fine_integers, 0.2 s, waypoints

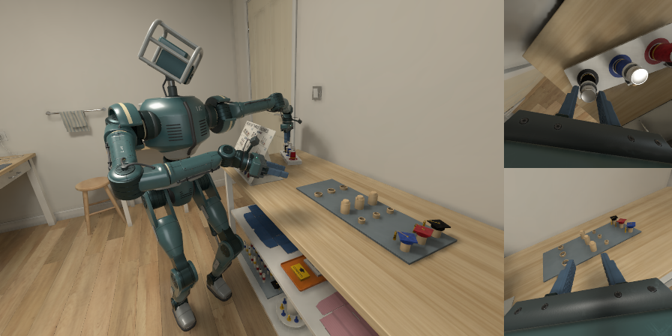R 509 142 190, 59 73 -34, 77 -64 -3, 48. L 14 783 107, 0 0 -100, 26 -96 0, 34. Base. Camera 992 -440 484, -70 63 -34, 68 73 -5
50903,14171,19037,-20194,-9283,-14018,4817,1445,78278,10731,31118,4161,10,3416,0,0,0

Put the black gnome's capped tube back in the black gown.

50903,14173,19039,-20194,-9283,-14017,4817,1442,78277,10772,31113,4170,20,4723,5,1,0
